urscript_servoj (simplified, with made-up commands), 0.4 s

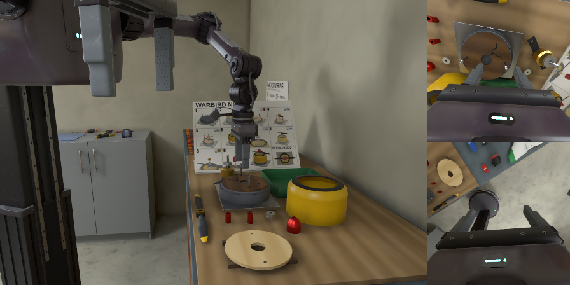R joints -22 134 25 119 -64 33 145, 419 -291 370, 0 0 -100, 0 -100 0, 110. L joints 95 61 -124 108 -61 -6 -17, 407 300 122, 0 0 -100, -46 89 0, 69. Torso joints 901. Base. Camera 592 -578 374, -29 93 -21, 95 30 -1
right: servoj([-0.3833, 2.3459, 0.4414, 2.0789, -1.1217, 0.5707, 2.5369])
right: rq_move(0)
left: servoj([1.6666, 1.0588, -2.1715, 1.8894, -1.0618, -0.1077, -0.3044])
left: rq_move(95)
set_torso([0.901])
set_base([0.000, 0.000, 0.0000])

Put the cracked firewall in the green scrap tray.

right: servoj([-0.3802, 2.3442, 0.4461, 2.0785, -1.1290, 0.5735, 2.5350])
left: servoj([1.5513, 1.0606, -2.1332, 1.8314, -1.0046, -0.1494, -0.4212])
set_torso([0.900])
